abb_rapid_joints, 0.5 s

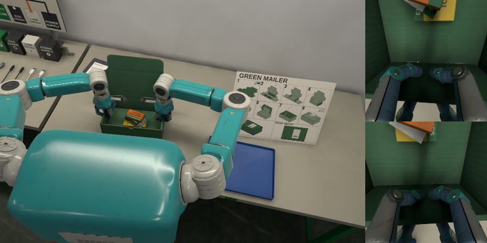R joints 74 38 -77 95 -100 82 -63, 450 -119 929, 0 0 -100, 71 -71 0, 10, tips 0 -13 122, 14 0 122, 0 10 123, -10 0 122. L joints 66 38 -68 97 -105 88 -66, 448 136 928, 0 0 -100, -71 -70 0, 10, tips 0 16 121, 16 0 122, 0 -8 122, -8 0 121. Torso joints 510. Base. Camera -297 -189 1983, 57 -1 -82, 7 -100 6
T_ROB_R: MoveAbsJ [73.6,37.6,-76.6,95.0,-99.8,82.2,-63.2], vmax, fine, tool0;
T_ROB_R: g_MoveTo 9.8;
T_ROB_R: Set_thumb [0.0,-13.3,121.5];
T_ROB_R: Set_index [14.0,0.0,122.4];
T_ROB_R: Set_middle [0.0,9.9,122.5];
T_ROB_R: Set_ring [-10.0,0.0,121.9];
T_ROB_L: MoveAbsJ [66.5,38.4,-68.1,97.2,-105.5,88.3,-65.8], vmax, fine, tool0;
T_ROB_L: g_MoveTo 10.0;
T_ROB_L: Set_thumb [0.0,15.8,120.9];
T_ROB_L: Set_index [16.5,0.0,122.0];
T_ROB_L: Set_middle [0.0,-7.7,121.7];
T_ROB_L: Set_ring [-7.9,0.0,120.9];
Set_torso [510.3];
Set_base [0.0,0.0,0.0];

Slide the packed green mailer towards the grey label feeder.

T_ROB_R: MoveAbsJ [71.8,36.6,-77.8,93.6,-101.7,80.3,-63.6], vmax, fine, tool0;
T_ROB_R: g_MoveTo 0.0;
T_ROB_R: Set_thumb [1.0,8.7,106.5];
T_ROB_R: Set_index [-23.0,2.0,89.4];
T_ROB_R: Set_middle [3.0,-26.1,88.1];
T_ROB_R: Set_ring [23.0,2.0,92.9];
T_ROB_L: MoveAbsJ [64.8,37.7,-69.3,95.9,-107.3,86.2,-66.3], vmax, fine, tool0;
T_ROB_L: g_MoveTo 0.0;
T_ROB_L: Set_thumb [0.0,-4.2,107.9];
T_ROB_L: Set_index [-20.5,-4.0,90.0];
T_ROB_L: Set_middle [-1.0,25.4,90.7];
T_ROB_L: Set_ring [22.1,-4.0,94.8];
Set_base [0.1,0.0,0.0];
